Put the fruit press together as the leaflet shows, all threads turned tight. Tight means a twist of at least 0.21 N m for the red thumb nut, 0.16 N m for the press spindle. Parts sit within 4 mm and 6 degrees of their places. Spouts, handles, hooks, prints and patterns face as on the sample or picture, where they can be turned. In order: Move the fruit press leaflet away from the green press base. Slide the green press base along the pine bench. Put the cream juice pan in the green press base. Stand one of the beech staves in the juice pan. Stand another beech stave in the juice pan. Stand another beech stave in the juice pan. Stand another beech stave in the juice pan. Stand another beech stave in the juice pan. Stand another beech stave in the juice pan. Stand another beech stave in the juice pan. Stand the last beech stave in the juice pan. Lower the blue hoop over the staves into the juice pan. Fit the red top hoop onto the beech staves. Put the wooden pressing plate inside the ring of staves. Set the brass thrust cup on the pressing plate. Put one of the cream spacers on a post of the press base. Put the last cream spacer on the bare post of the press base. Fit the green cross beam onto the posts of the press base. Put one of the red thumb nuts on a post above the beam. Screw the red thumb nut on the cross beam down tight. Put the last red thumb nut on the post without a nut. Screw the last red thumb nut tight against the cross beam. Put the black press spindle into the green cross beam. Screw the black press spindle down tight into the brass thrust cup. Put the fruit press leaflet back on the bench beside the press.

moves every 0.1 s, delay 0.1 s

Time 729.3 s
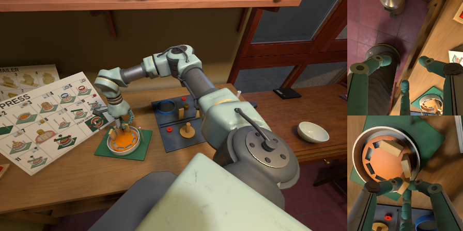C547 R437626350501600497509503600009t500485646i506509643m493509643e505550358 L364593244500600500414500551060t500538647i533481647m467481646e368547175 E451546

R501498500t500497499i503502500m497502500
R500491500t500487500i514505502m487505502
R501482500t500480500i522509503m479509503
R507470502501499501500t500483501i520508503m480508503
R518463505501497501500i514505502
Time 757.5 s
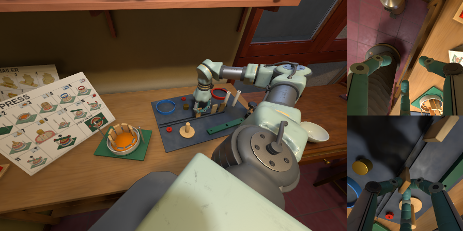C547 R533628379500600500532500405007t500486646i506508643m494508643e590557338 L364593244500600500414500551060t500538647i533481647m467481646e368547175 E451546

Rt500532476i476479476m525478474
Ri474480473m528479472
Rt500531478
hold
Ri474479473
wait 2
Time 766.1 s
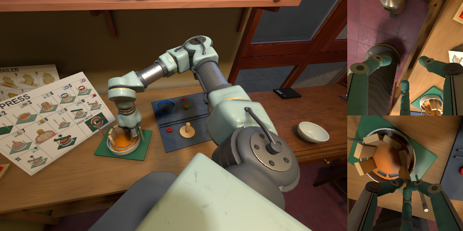C547 R451619334490599509599511492005t500488645i504508642m495508643e519544360 L364593244500600500414500551060t500538647i533481647m467481646e368547175 E451546

R499502499497500495500
R497501501496500493500
R495501503496500492500
R494500503496500491500
R494501503496500492500
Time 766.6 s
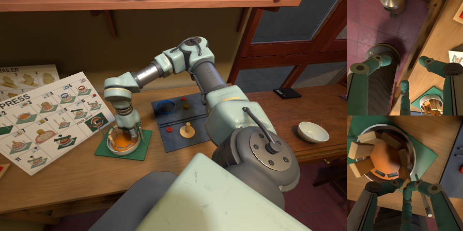C547 R451621334497600505600503492005t500488645i504508642m495508643e515544360 L364593244500600500414500551060t500538647i533481647m467481646e368547175 E451546

R494501503496500492500
R495502503496500493500
R495502502497500494500
R497503502498500496500
R498504501499500497500
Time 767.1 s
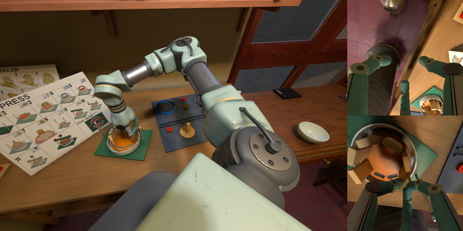C547 R448622336509600499599491492005t500488645i504508642m495508643e508544358 L364593244500600500414500551060t500538647i533481647m467481646e368547175 E451546

hold
hold
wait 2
Rt500516491i485488489m516488488
Rt500500501i499500500m501500500
Rt500499500i501501500m499501500
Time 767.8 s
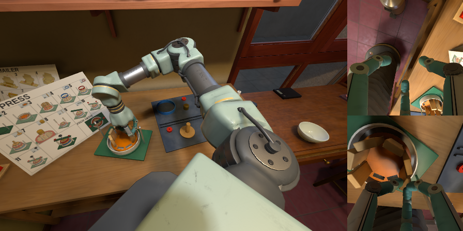C547 R448623336512599498599488492005t500488645i504508642m495508643e506545358 L364593244500600500414500551060t500538647i533481647m467481646e368547175 E451546

Rt500498500i502501500m498501500
Rt500497498i502501499m498501499
R502498499t500492499i508503501m492503501
R501492499t500482500i518507503m482507502
R502483500t500481501i521508504m479508503
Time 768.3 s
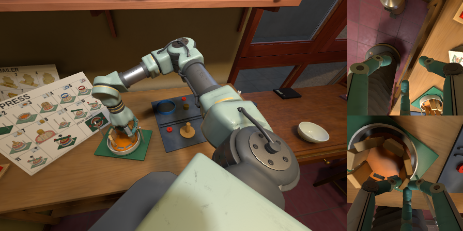C547 R448623336511599498599488492014t500482645i508511642m491510643e506545358 L364593244500600500414500551060t500538647i533481647m467481646e368547175 E451546

R505468502500501500500t500486501i517506503m483506502
R511456504500503500500i511503501m490504501
R519447508501506501500
R529446512501509501500i503501500
R544456520501513501500
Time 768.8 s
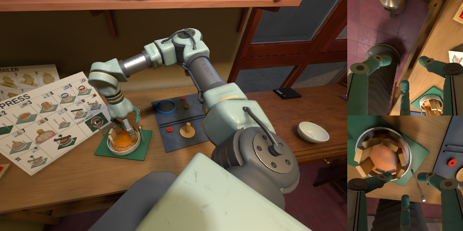C547 R450610337511599498599489489056t500463646i531518646m469518646e511537358 L364593244500600500414500551060t500538647i533481647m467481646e369547175 E451546

R558470527501517501500m499500500
R568486532502521501500
R573496535502523501500
R574501536503523501500
R574502536502523501500
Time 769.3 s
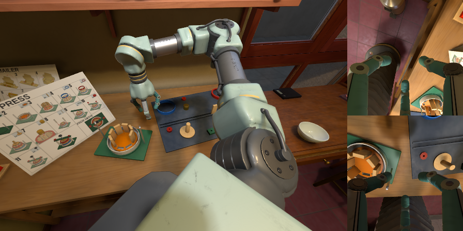C547 R473598348508600498593492465058t500463646i532518646m468519646e538533359 L364593244500600500414500551060t500538647i533481647m467481646e368547175 E451546

R574502534502523501500
R574503534502523501500
R574504533502523501500
R575506533502523501500
R575508533502523501500
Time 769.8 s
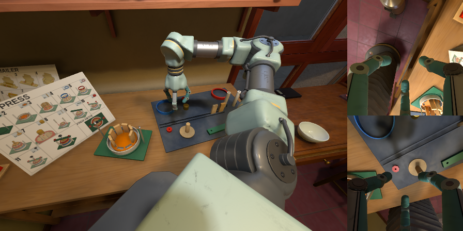C547 R504600364505600498576495436058t500463646i532518646m468519646e570544351 L364593244500600500414500551060t500538647i533481647m467481646e368547175 E451546

R575510532502523501500
R574512531502523501500
R574513530502523501500e533533470
R572514529501522501500e526527474
R568516527501521501500e519522479
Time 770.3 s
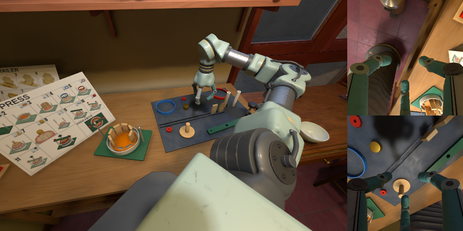C547 R535605377502600499550499414058t500463646i532518646m468519646e590559337 L364593244500600500414500551060t500538647i533481647m467481646e368547175 E451546

R557521523501517501500e514512484
R545525518501513500500
R527526511501508500500
R513523505
R504514501
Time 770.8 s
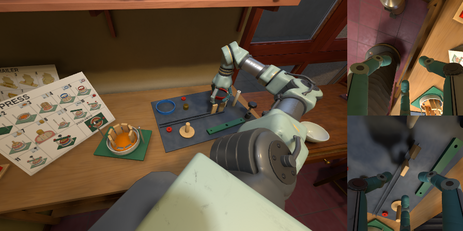C547 R557615387499600499528499404058t500463646i532518646m468519646e597566330 L364593244500600500414500551060t500538647i533481647m467481646e367547175 E451546

R501506499
hold
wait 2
R500498499
hold
hold
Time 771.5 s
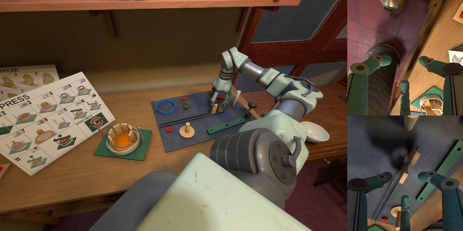C547 R558619388500600500527500404058t500463646i532518646m468519646e598567329 L364593244500600500414500551060t500538647i533481647m467481646e368547175 E451546

R499497498
hold
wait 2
R500503499500498500500t500504500i497498500m503498500
R499508499500496500500t500512500i490494500m510494500
R499516498500496500500
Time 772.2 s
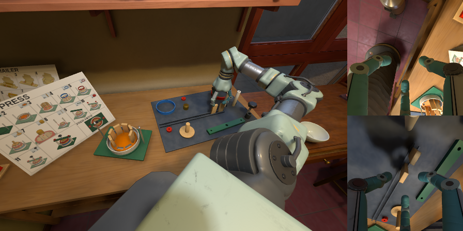C547 R558619388500600500528500404057t500464646i531518646m468518646e597567329 L364593244500600500414500551060t500538647i533481647m467481646e368547175 E451546

R499520498500497500500t500512500i490494500m510494500
R500521498t500512500i490494500m510494500
R500517499t500512500i490494500m510494500
R500510499t500510500i490494500m510494500
R500503499501500500500t500505500i495497500m504497500
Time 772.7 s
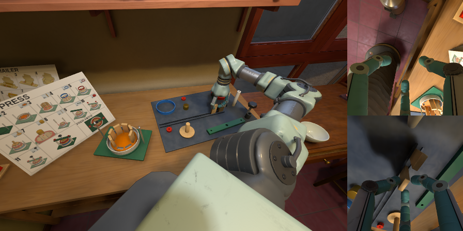C547 R558627387500600499532499405021t500483647i517510647m483510647e597568329 L364593244500600500414500551060t500538647i533481647m467481646e368547175 E451546

Rt500507497i493495496m507495496
R501499498t500519488i480486484m520486484
Rt500529479i469480471m531480471
Rt500531477i472479472m528479473
Rt500532476i476479476m524479476
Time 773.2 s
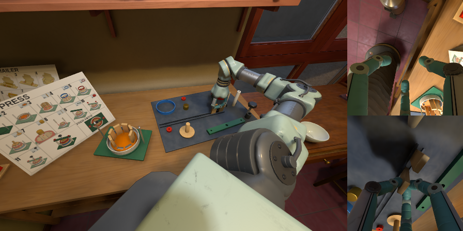C547 R558628387500600500532500405006t500486646i505507642m494507642e598569329 L364593244500600500414500551060t500538647i533481647m467481646e368547175 E451546

Rt500531478i473480473m527480473
hold
hold
hold
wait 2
R500491499
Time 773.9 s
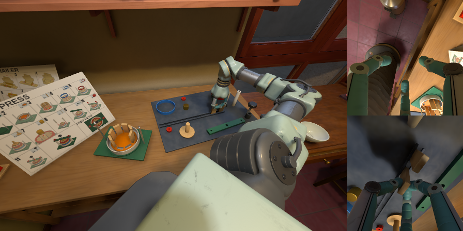C547 R558628387500600500532500405005t500487645i505508642m495508642e598569329 L364593244500600500414500551060t500538647i533481647m467481646e368547175 E451546

R500483499
R495471496
R487464491500501500500
R471463483501503500500
R456467476502504500500
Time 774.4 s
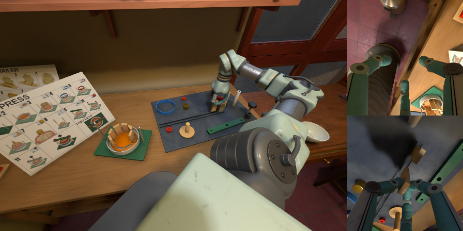C547 R555619386500600500531501405005t500487645i505508642m495508642e598567329 L364593244500600500414500551060t500538647i533481647m467481646e367547175 E451546

R443472470503505501500
R437473467503506501500e482489520
R434473465503507502500
R434472465503507502500
R435472465503506502500
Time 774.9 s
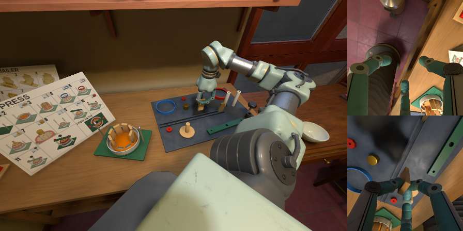C547 R531608374499600505523505403005t500487645i505508642m495508642e593562335 L364593244500600500414500551060t500538647i533481647m467481646e368547175 E451546

R435472465503506502500
R434473464503507502500
R434474463503507502500
R434475463503507502500e442453528
R434476463503507502500
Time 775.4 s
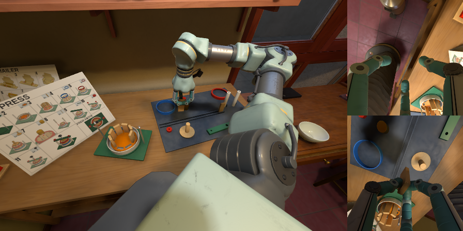C547 R503597360498599511514511402005t500487645i505508642m495508642e577547348 L364593244500600500414500551060t500538647i533481647m467481646e368547175 E451546

R435477463503507503500
R437480463503507503500
R444484466502506503500
R451487470502505502500
R456490472502504502500e444482503
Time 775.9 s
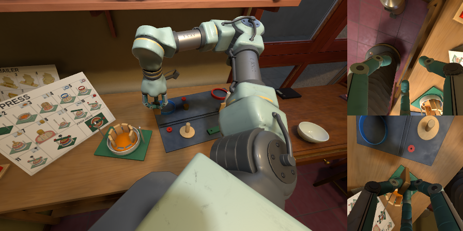C547 R477589345497599516504516401005t500487645i505508642m495508642e549531356 L364593244500600500414500551060t500538647i533481647m467481646e368547175 E451546

R456492472502504502500e443483500
R450498468502505502500e434487497
R444507465503506503500e425493494
R442523464503506503500
R445539466503505503500
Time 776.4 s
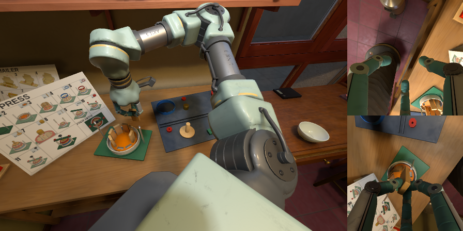C547 R456588333495598520497519402005t500487645i505508642m495508642e523524356 L364593244500600500414500551060t500538647i533481647m467481646e368547175 E451546

R455554472502505502500
R464561478501504502500
R472559483501503502500
R477551486501502502500
R485538491
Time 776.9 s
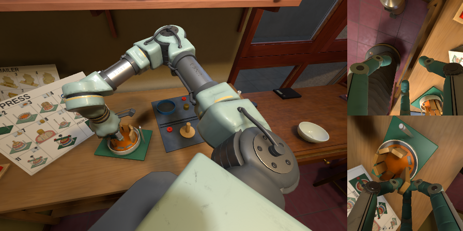C547 R438611322495597523490522403005t500487645i505508642m495508642e496535353 L364593244500600500414500551060t500538647i533481647m467481646e369547175 E451546

R493527495
R499515498
hold
hold
hold
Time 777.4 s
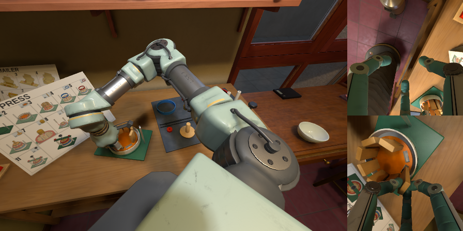C547 R435621320494597523489522403005t500487645i505508642m495508642e489544351 L364593244500600500414500551060t500538647i533481647m467481646e368547175 E451546

R501498500
hold
R501498501
R502499501
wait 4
R501499501
R501500502501500500500
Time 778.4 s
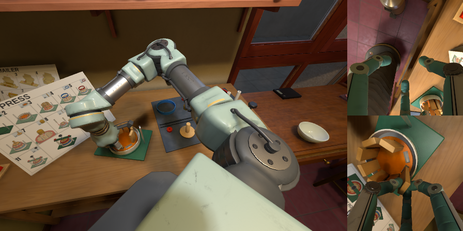C547 R435621321494597523489522403005t500487645i505508642m495508642e490544352 L364593244500600500414500551060t500538647i533481647m467481646e368547175 E451546

R501502502
R502504502
R502505500
R503505499
R503504500498500500500
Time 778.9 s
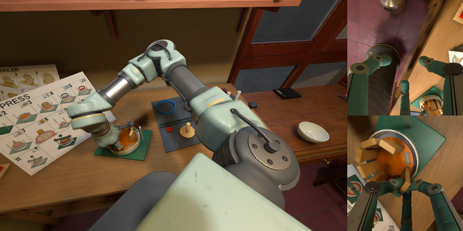C547 R435622321494597524489523403005t500487645i505508642m495508642e490545352 L364593244500600500414500551060t500538647i533481647m467481646e368547175 E451546

R502502502494500499500
R501501504491500498500
R500500506490500497500
R500501507490500497500
R500501507490500498500
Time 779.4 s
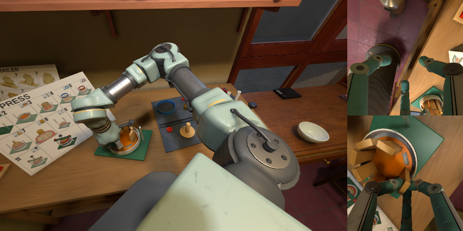C547 R435624322496599515490514402005t500487645i505508642m495508642e492547353 L364593244500600500414500551060t500538647i533481647m467481646e368547175 E451546

R500502506491500498500
R499502506492501499500
R499503505494501499500
R499504504496501499500
R500503502498501499500
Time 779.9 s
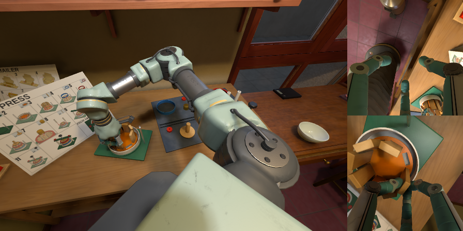C547 R434625324499600503489503401005t500487645i505508642m495508642e496550355 L364593244500600500414500551060t500538647i533481647m467481646e368547175 E451546

hold
hold
hold
hold
Rt500524485i478484481m522484481
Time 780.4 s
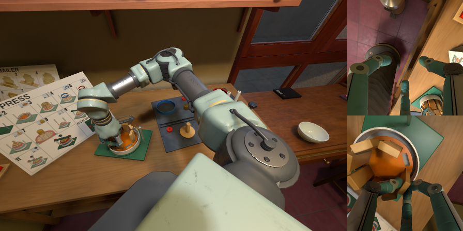C547 R434626325500600501488501401005t500487645i505508642m495508642e496551355 L364593244500600500414500551060t500538647i533481647m467481646e368547175 E451546

Rt500509496i492494495m508494495
Rt500499500i501500500m499500500
Rt500498500i502501500m498501500
R501499499t500497500i503501500m497501500
R501498499t500497499i503502500m497502500
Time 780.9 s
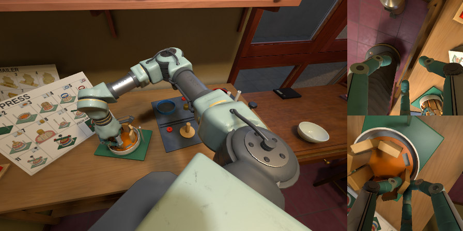C547 R434626325500600502488502401010t500484646i507509643m493509643e496551355 L364593244500600500414500551060t500538647i533481647m467481646e368547175 E451546

R500492499t500487500i513505502m487505502
R501483500t500480500i521509503m479509503
R507469502i520508503m480508503
R515458506500499500500t500491500i514505502
R523447510500498500500m493502501
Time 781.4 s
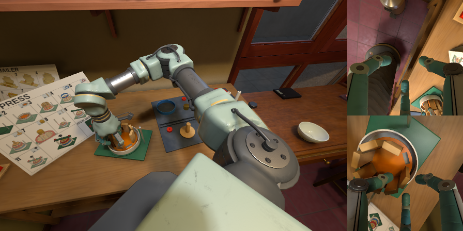C547 R435620325500600502488502401050t500464646i527517646m473517646e497549355 L364593244500600500414500551060t500538647i533481647m467481646e369547175 E451546

R532444514499497500500e536463506
R546451521499496500500i502500500
R560464527499495500500
R571481531500494500500
R575493533500493500500
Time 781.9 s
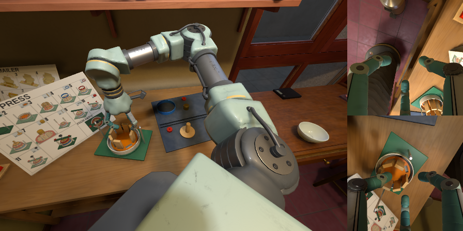C547 R452601333499600501494501400057t500463646i532518646m468518646e515535358 L364593244500600500414500551060t500538647i533481647m467481646e369547175 E451546

R576501533500493499500
R575504533500493499500
R575505532500494499500
R575505532500494499500
R575504532500494499500
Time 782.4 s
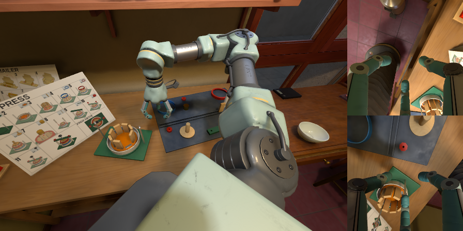C547 R483601347499600501504501400057t500463646i532518646m468518646e550539358 L364593244500600500414500551060t500538647i533481647m467481646e368547175 E451546

R575504532500493499500
R575504533500493500500
R574504534501493500500
R574503534501493499500
R573502535501494499500
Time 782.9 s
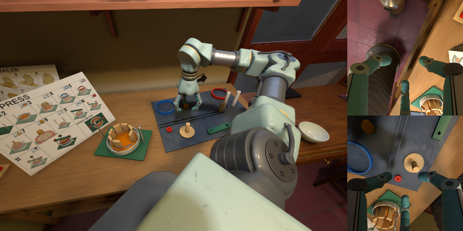C547 R514604362499600500513500401057t500463646i532518646m468518646e581551345 L364593244500600500414500551060t500538647i533481647m467481646e368547175 E451546

R569501533500494499500e532525471
R563501531500494499500e523519477
R554499528501495499500e516512483
R547499526501496499500e511506488
R548499527501496499500e510502489
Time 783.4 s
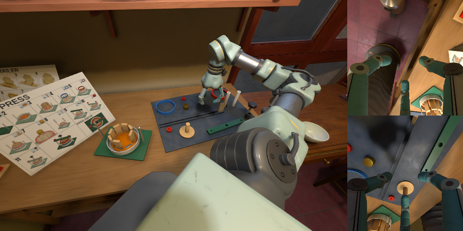C547 R541605375499600500521500402057t500463646i532518646m468518646e595562333 L364593244500600500414500551060t500538647i533481647m467481646e368547175 E451546

R553500530500495499500e508500491
R558504532500494499500e506500493
R557510530500494499500
R547522524501495499500
R534531517
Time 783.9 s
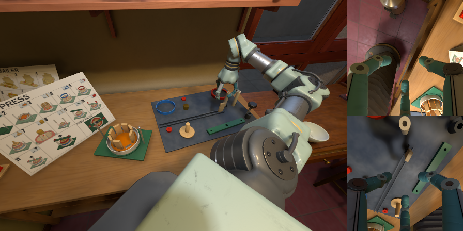C547 R564607388499600499529499404057t500463646i532518646m468518646e598563329 L364593244500600500414500551060t500538647i533481647m467481646e368547175 E451546

R520533509
R509527503
R503515500
hold
hold
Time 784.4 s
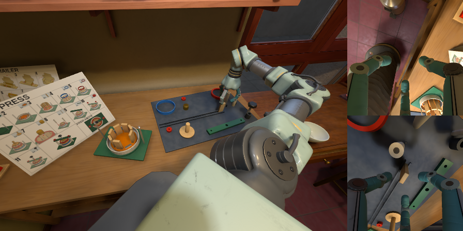C547 R571619392500600500530500405057t500463646i532518646m468518646e599565327 L364593244500600500414500551060t500538647i533481647m467481646e367547175 E451546

hold
hold
hold
R499498498
R499498497
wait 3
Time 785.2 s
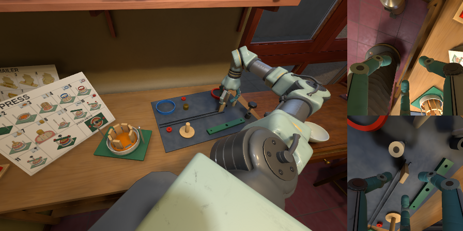C547 R570619392500600500530500405057t500463646i532518646m468518646e599565327 L364593244500600500414500551060t500538647i533481647m467481646e368547175 E451546

R500503498500499500500t500504500i497498500m503498500
R499509497t500511500i490494500m510494500
R499516497t500511500i490494500e499506500
R500520498500499500500t500511500i490494500m510494500e498508501
R500520498t500511500i490494500m510494500
R500516499t500511500i490494500m510494500
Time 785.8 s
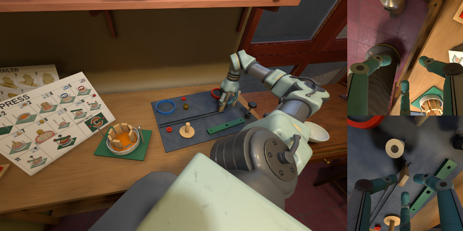C547 R570624391500600500531500405035t500475646i523513647m478513647e599566327 L364593244500600500414500551060t500538647i533481647m467481646e368547175 E451546

R500509498t500511500i489494500m510494500
Rt500508497i489494495m511494495
R501500498t500519489i477486483m523486483
Rt500529479i468480469m532479469
Rt500531477i473479472
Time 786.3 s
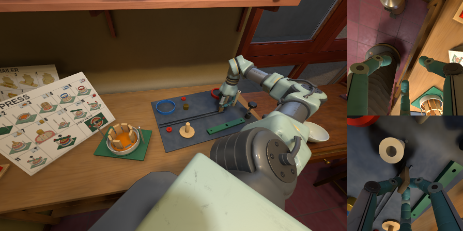C547 R570628391500600500532500405008t500485646i507507644m493507644e599568327 L364593244500600500414500551060t500538647i533481647m467481646e368547175 E451546

Rt500532477i475479475m526479475
Rt500530479i472480472m528480472
Rt500530479
hold
hold
